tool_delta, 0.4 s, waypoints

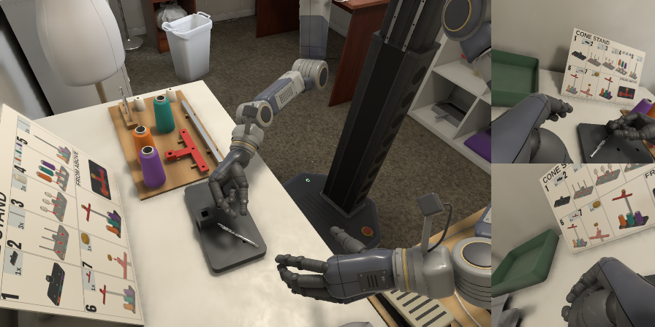R 0 557 396, 34 37 -86, -94 15 -31, 0, tips 15 37 125, 16 57 126, 7 43 74, -10 40 66, -22 39 60. L 125 492 279, -43 57 70, 85 0 52, 96, tips 15 12 123, 21 -106 124, 4 -106 125, -13 -107 122, -28 -104 102. Base. Camera 663, 2 72 69, 100 -3 0

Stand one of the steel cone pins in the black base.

R502498503500496498500t501511497i501489497m500500500r500500499l501500499 L500500500 B500500500
